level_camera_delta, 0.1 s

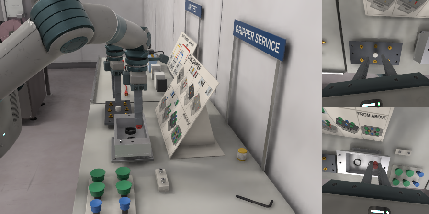R -67 443 974, 1 100 -1, 12 -1 -99, 18. L -180 497 1307, 0 100 0, 31 0 -95, 46. Base. Camera 584, 0 38 92, 100 -1 0

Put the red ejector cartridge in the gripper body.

R472525514501499501482 L500500500 B500500500
